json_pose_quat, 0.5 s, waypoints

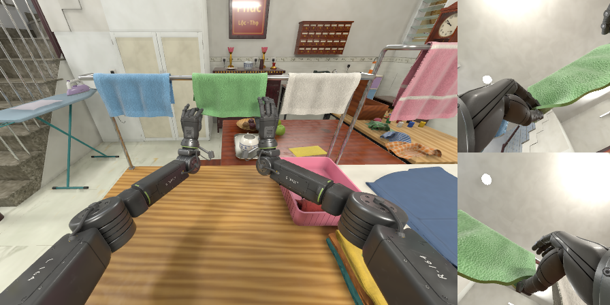R 726 -105 1147, 90 17 41, -40 -8 91, 63, tips 13 1 104, 18 77 105, 3 77 106, -10 78 102, -23 79 90. L 758 108 1126, 92 -19 34, 33 -8 -94, 0, tips 14 -31 105, 19 -43 106, 3 -39 106, -10 -38 102, -23 -70 92. Base. Head 0 32. Camera 145 0 1329, 85 0 -53, 0 -100 0
{"right": {"position": [0.726, -0.105, 1.147], "rotation": [0.533, 0.348, 0.418, 0.649], "gripper": 0.063, "thumb": [0.013, 0.001, 0.104], "index": [0.018, 0.077, 0.105], "middle": [0.003, 0.077, 0.106], "ring": [-0.010, 0.078, 0.102], "little": [-0.023, 0.079, 0.090]}, "left": {"position": [0.758, 0.108, 1.126], "rotation": [0.514, -0.363, 0.444, -0.638], "gripper": 0.000, "thumb": [0.014, -0.031, 0.105], "index": [0.019, -0.043, 0.106], "middle": [0.003, -0.039, 0.106], "ring": [-0.010, -0.038, 0.102], "little": [-0.023, -0.070, 0.092]}, "base": [0.000, 0.000, 0.000], "head": [0.001, 0.557]}

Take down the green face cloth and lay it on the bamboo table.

{"right": {"position": [0.728, -0.105, 1.143], "rotation": [0.532, 0.349, 0.423, 0.645], "gripper": 0.046, "thumb": [0.013, 0.010, 0.105], "index": [0.018, 0.068, 0.105], "middle": [0.003, 0.068, 0.106], "ring": [-0.010, 0.069, 0.102], "little": [-0.023, 0.069, 0.091]}, "left": {"thumb": [0.017, -0.065, 0.086], "index": [0.015, -0.023, 0.096], "middle": [0.005, -0.029, 0.100], "little": [-0.023, -0.069, 0.092]}, "head": [0.001, 0.559]}
